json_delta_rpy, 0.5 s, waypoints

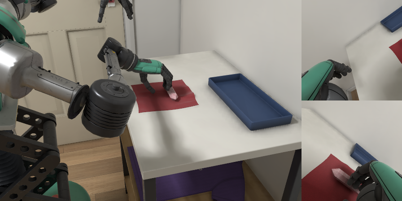R 527 -43 29, 28 -2 -96, 96 -8 28, 30, tips 15 24 124, 21 69 125, 4 70 125, -12 70 122, -28 72 109. L 451 211 218, 0 0 -100, -100 0 0, 96, tips 15 12 123, 21 -106 124, 4 -106 125, -12 -107 122, -28 -104 102. Base. Camera 229 -871 490, 27 82 -50, 94 -33 -3

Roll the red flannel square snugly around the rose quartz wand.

{"right": {"position": {"x": 13.8, "y": -1.6, "z": 12.7}, "rotation": {"roll": 0.1, "pitch": 0.2, "yaw": 0.1}, "grip": 0.32, "thumb": {"thumb_x": 0.1, "thumb_y": -0.2, "thumb_z": 0.2}, "index": {"index_x": 0.0, "index_y": -0.5, "index_z": 0.3}, "middle": {"middle_x": 0.0, "middle_y": 0.8, "middle_z": 0.1}, "ring": {"ring_x": -0.1, "ring_y": 0.2, "ring_z": 0.1}, "little": {"little_x": 0.1, "little_y": 0.4, "little_z": 0.5}}, "left": {"position": {"x": -0.2, "y": 0.1, "z": 0.5}, "rotation": {"roll": 0.0, "pitch": -0.1, "yaw": 0.0}}, "base": {"forward": -0.3, "left": -0.3, "turn_left": 0.0}}
